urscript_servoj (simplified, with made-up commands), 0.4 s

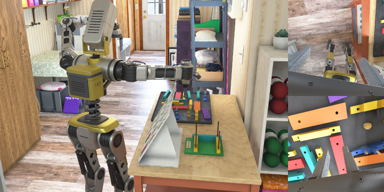R joints 83 51 -88 77 -93 86 93, 515 -333 103, -1 0 -100, -92 -39 1, 30. L joints 142 32 -110 95 -47 97 -122, 381 134 403, 0 0 -100, 0 -100 0, 110. Torso joints 468. Base. Camera -1282 -1118 797, 80 49 -34, 52 -86 -3
right: servoj([1.4444, 0.8932, -1.5395, 1.3515, -1.6314, 1.4953, 1.6284])
right: rq_move(186)
left: servoj([2.4783, 0.5667, -1.9211, 1.6644, -0.8192, 1.6929, -2.1332])
left: rq_move(0)
set_torso([0.468])
set_base([0.000, 0.000, 0.0000])

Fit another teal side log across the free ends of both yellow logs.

right: servoj([1.4355, 0.5501, -1.5358, 0.9683, -1.6461, 1.4779, 1.5881])
left: servoj([2.4783, 0.5666, -1.9208, 1.6643, -0.8182, 1.6931, -2.1328])
